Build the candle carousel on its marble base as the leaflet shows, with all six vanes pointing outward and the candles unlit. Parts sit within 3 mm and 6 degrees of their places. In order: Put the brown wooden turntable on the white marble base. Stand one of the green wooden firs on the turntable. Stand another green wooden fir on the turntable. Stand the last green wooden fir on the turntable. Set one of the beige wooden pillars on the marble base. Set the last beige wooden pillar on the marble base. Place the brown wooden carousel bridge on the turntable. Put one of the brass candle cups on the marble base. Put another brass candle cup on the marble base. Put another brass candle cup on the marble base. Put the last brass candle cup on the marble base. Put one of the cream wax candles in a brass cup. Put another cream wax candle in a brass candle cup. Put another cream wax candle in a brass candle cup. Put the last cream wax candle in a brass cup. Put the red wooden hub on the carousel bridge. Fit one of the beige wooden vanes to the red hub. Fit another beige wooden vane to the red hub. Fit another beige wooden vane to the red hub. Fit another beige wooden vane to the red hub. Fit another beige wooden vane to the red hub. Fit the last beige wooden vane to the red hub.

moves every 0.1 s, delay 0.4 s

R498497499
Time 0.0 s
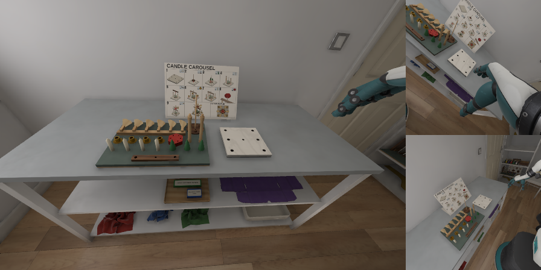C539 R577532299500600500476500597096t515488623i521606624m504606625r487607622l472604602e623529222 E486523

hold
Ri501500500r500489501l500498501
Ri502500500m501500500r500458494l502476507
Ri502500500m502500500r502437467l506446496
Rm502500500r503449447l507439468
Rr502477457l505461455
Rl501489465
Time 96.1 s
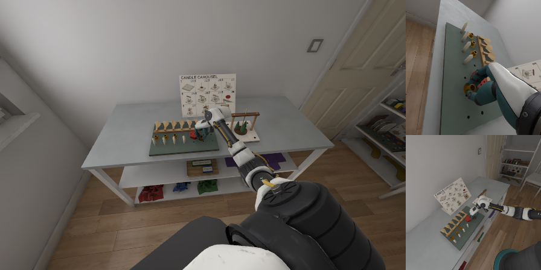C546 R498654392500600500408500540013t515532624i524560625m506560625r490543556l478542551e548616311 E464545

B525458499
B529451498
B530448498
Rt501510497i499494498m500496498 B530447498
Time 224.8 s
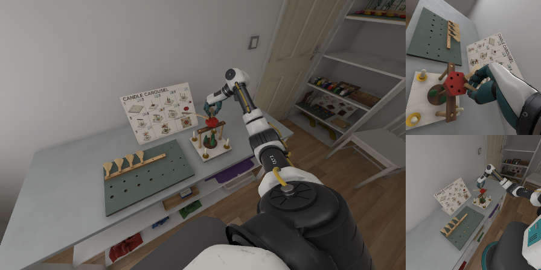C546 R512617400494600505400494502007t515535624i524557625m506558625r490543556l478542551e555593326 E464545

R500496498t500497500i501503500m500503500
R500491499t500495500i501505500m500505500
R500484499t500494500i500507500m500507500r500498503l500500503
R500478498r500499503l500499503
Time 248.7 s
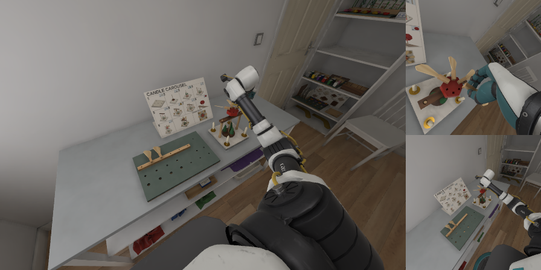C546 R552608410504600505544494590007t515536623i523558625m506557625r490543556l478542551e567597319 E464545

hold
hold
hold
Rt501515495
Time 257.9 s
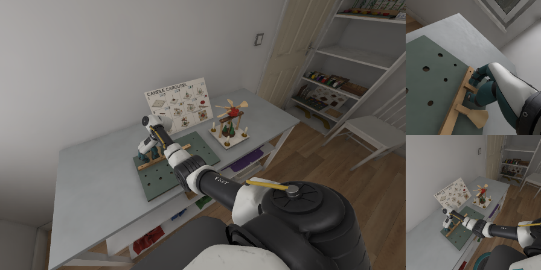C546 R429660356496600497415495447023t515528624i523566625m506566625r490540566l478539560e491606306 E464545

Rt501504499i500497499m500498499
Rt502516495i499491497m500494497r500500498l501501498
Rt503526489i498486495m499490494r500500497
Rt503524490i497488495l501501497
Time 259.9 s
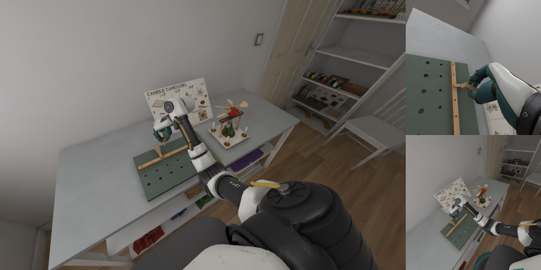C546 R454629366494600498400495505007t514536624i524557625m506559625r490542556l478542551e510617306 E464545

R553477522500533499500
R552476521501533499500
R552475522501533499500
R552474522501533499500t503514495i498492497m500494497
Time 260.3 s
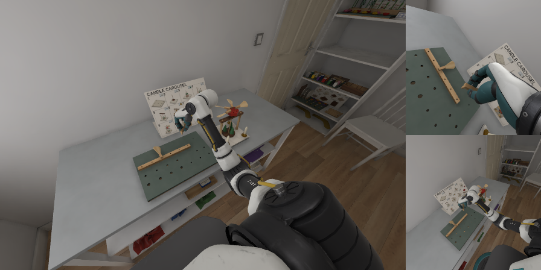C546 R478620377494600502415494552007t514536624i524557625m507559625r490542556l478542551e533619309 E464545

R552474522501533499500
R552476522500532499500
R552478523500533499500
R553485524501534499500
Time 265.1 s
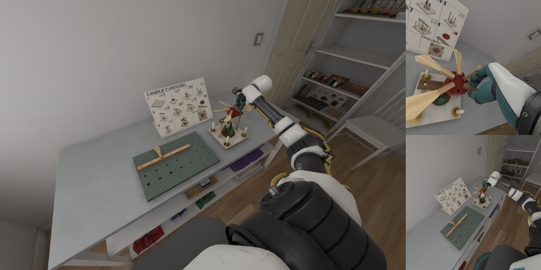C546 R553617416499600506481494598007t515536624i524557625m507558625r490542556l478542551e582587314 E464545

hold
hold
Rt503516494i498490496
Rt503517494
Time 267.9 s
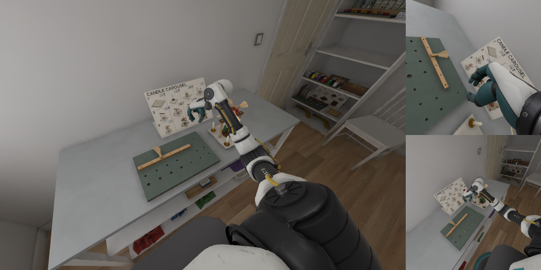C546 R491618389495600502408495539022t515528624i524565625m506566625r490540566l479539559e549608318 E464545

R449522474500476499500
R450526474500475500500
R454532476501473500500
R463536480501476500500
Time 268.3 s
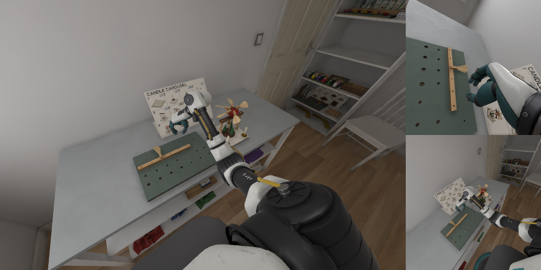C546 R466631376495600500400495496022t515528624i524565625m506566625r490540566l479539559e527614314 E464545

R475536486500482500500
R487529491500489500500
R495516496501495500500
R499506498
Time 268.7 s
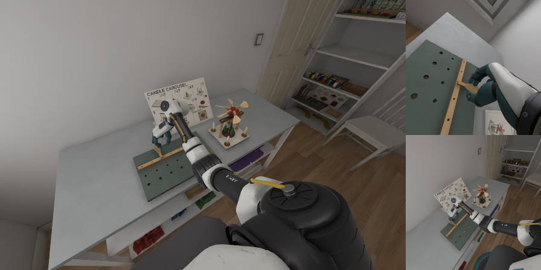C546 R446645366496600498409496459022t515528624i524565625m506566625r490540566l479539559e505611311 E464545

R500502499
R500501499
R500499499
hold
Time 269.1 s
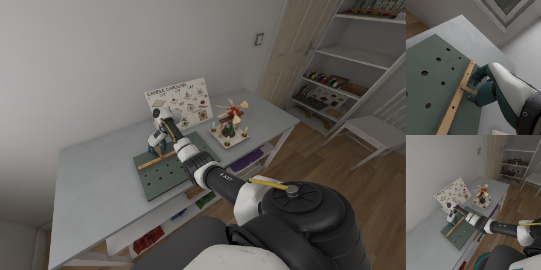C546 R441655363497600497416496446022t515528624i524565625m506566625r490540566l479539559e498607310 E464545

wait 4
R501499499
hold
hold
hold
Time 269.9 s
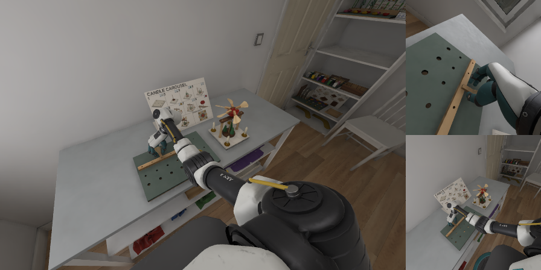C546 R441656363497600498416496446022t515528624i524565625m506566625r490540566l479539559e497607310 E464545

R500505498
R500510499
R500509499
R499503499500501501500
hold
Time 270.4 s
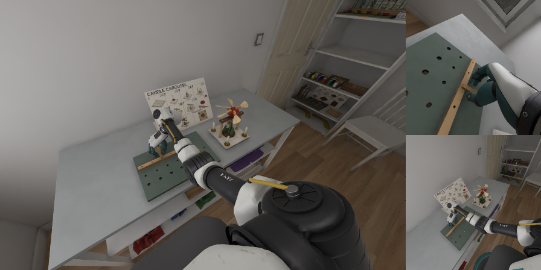C546 R441656363497600498416496447022t515528624i524565625m506566625r490540566l479539559e498607310 E464545

R500499498500500500500
Ri500501500
hold
Rt500503500i500496500m500496500
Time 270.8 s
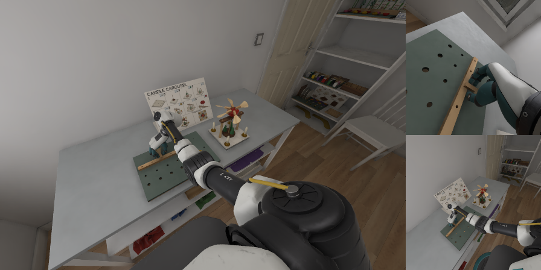C546 R441660363496600498415496447022t515528624i524565625m506566625r490540566l479539559e498607310 E464545

hold
Rt500503500m500496500
Rt500503500i500495500m500496500
Ri500495500m500496500
Rt500503500i500495500m500496500
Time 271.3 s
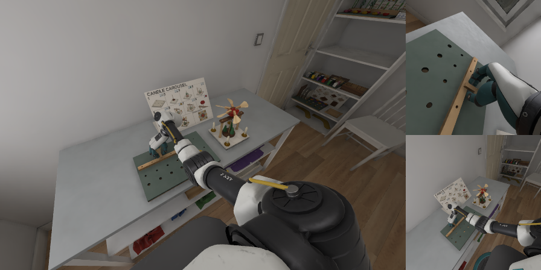C546 R441660363496600497415495447022t515528624i524565625m506565625r490540566l479539559e498607311 E464545

Rt500503500
Rt500499500i500499499m500499500
Rt501510497i499494498m500495498r500500499l500500499
Rt502520492i498489496m499491495r500500497l501500497
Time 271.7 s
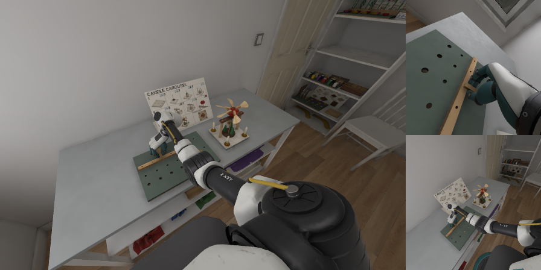C546 R441660363496600497415495447013t515532624i524561626m506560625r490540566l479539559e498607311 E464545

Rt503524491i497488496m499489495
R500495499499500499500t502521492m499490495r500500497l501501497
R499491499497500498500r500500497l501500497
R499485499t502519493r500500497l500500498
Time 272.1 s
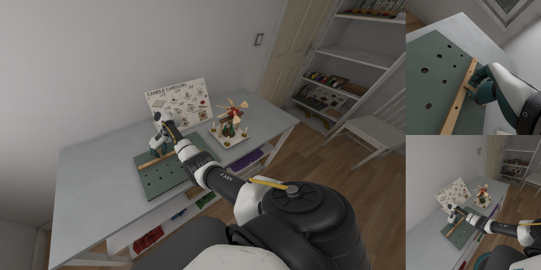C546 R441660363496600497415495447009t515533624i524558625m506558625r490540566l479539559e498607311 E464545

R500481500t502518494i499490497m500491496r500500497l500500498
R508474502500504500500t502516494i499491497m500492496r500500497l500500498
R516466506500509500500t502515495i499492497l500501498
R525461510501518500500t502514495i499493497m499493497r500501498l500501498
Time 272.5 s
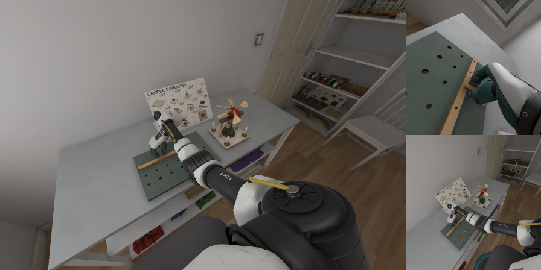C546 R441659363498600495415495447007t515535623i523557625m506557625r490540562l479540555e497605312 E464545

R531458512501525500500t501512496i499494497m499494497
R537459514500530500500l500501499
R541461517500533501500r499501499
R545464519500533501500t502514496i498493498m499493497l500501499
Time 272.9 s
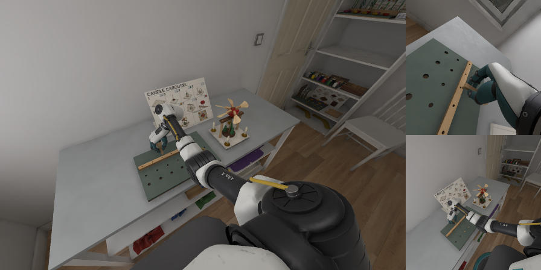C546 R445649365498600495412495453007t515535624i524557626m507557625r490540559l479540553e501607312 E464545

R546467519501533500500t502515495i498492498m499492497r500501499
R548469520501533500500t502516494i498491497m500492496r500502499
R550471521501533500500t502515495
R550472521500533500500t502514495i499492497
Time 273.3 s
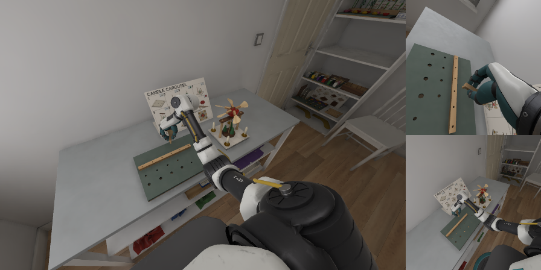C546 R457633371496600497401496487007t515535624i524557625m506557625r490541557l478541552e517615312 E464545

R551473521500533500500m499493497
R552476520501533499500t501513496i499493498
R553478519501532499500
R552478519501532500500
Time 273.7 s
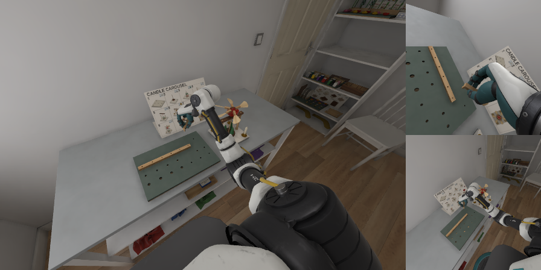C546 R480619381495600501409495541007t515535624i524557625m507557625r490543556l478542551e539614314 E464545

R554479520501532499500t501512496i498494498m500494497
R553482519501531499500
R555484520501531499500i499495498m500495498
R552488519500532499500t501511497
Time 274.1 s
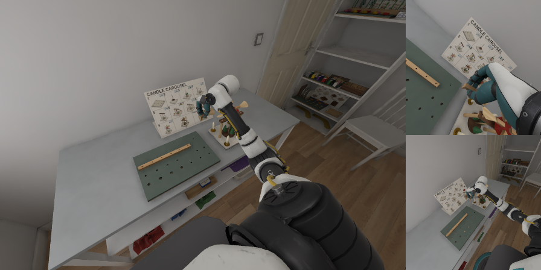C546 R503609391496600504439494579007t515534624i524557626m506557625r490543556l478542551e559606316 E464545

R549493517500533499500
R543501516500533499500
R537509514500532499500
R529518510500526499500
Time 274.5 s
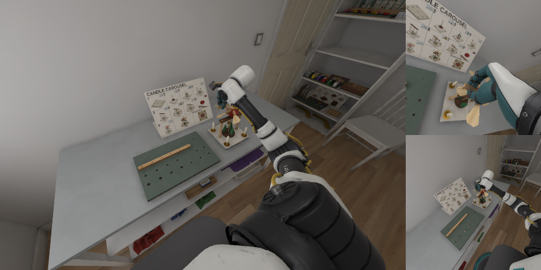C546 R527601400500600507482493598007t515534624i524557626m507557625r490543556l478542551e572596317 E464545

R520522507500518498500
R511519503500510499500
R503511500t501510497
R500504498
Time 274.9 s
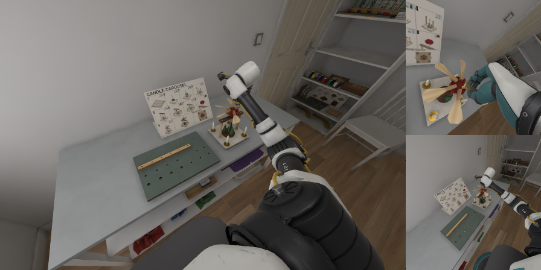C546 R547602408503600505530494595008t515534624i524557625m507557625r490543556l478542551e569596319 E464545

R499502498
hold
hold
hold
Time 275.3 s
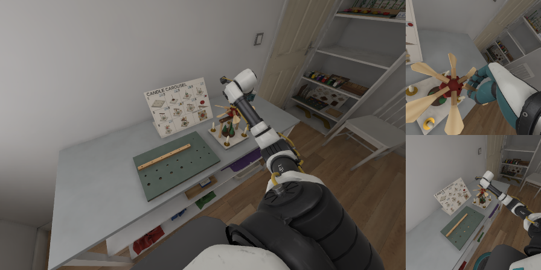C546 R553609410505600505546494588008t515534624i524557625m507557625r490543556l478542551e566599318 E464545

hold
hold
hold
hold
R499501499501500500500
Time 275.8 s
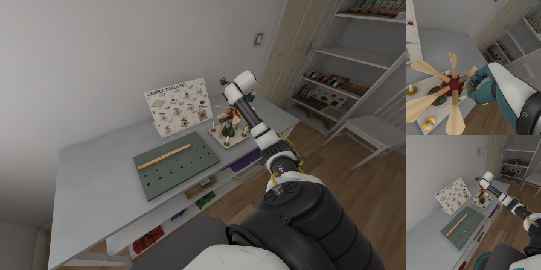C546 R553611410505600505546493589008t515534624i524557625m507557625r490543556l478542551e566599318 E464545

R498504499502501500500
R498505499502501500500
R499505499
R500506498
R500506498
hold
R499500499
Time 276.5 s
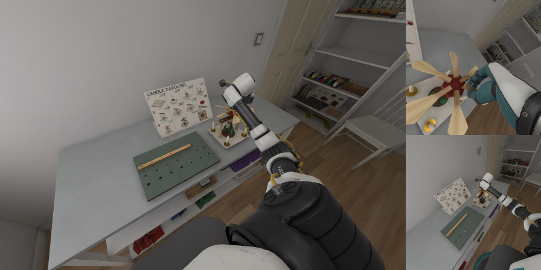C546 R552612410505600506547492588008t515534624i524557625m507557625r490543556l478542551e566601317 E464545

hold
hold
hold
hold
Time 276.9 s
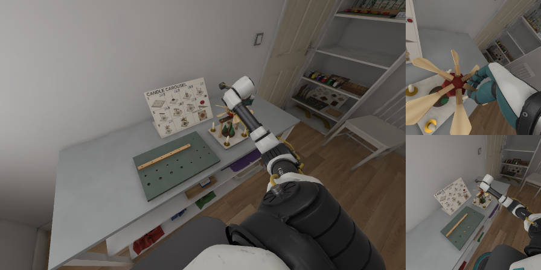C546 R552615410505600507547492588008t515534624i524557625m507557625r490543556l478542551e566602316 E464545

hold
R499497499
Rt502510497i499496499
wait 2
R499500499
R499501499
